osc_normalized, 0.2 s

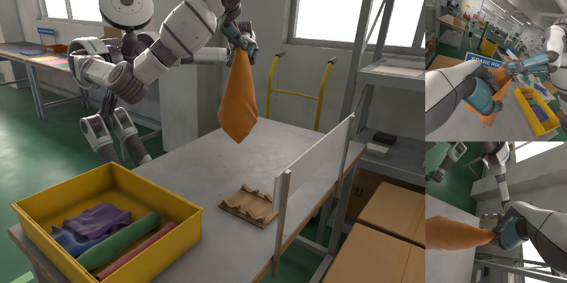R 750 65 1303, 30 53 -79, -87 49 0, 0, tips 20 49 153, 32 60 154, 6 60 153. L 701 97 1233, -4 -85 -53, -100 4 1, 30, tips 21 -33 153, 30 -83 154, 6 -83 154. Base. Camera 1429 -954 1465, -57 71 -42, 78 63 1

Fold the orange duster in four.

[0.000, 0.000, 0.000, 0.000, 0.000, 0.000, 1.00, 0.000, 0.000, 0.000, 0.000, 0.000, 0.000, 0.000, 0.000, 0.000, 0.038, -0.061, -0.004, 0.000, 0.001, 0.037, 0.50, 0.000, 0.000, 0.000, 0.000, 0.000, 0.000, 0.000, 0.000, 0.000, 0.000, 0.000, 0.000]
